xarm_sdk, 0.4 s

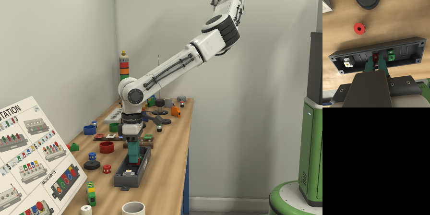R 655 423 42, 0 0 -100, 0 -100 0, 15. Base. Camera 435 1451 459, 12 -97 -23, -99 -12 -3
arm.set_servo_cartesian([654.7, 422.8, 41.7, -179.7, 0.2, 0.0])
arm.set_gripper_position(135)
base.move(0.0, 0.0, 0.0)

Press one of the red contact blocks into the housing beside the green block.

arm.set_servo_cartesian([655.8, 422.7, 32.8, -179.8, 0.1, 0.0])
arm.set_gripper_position(0)
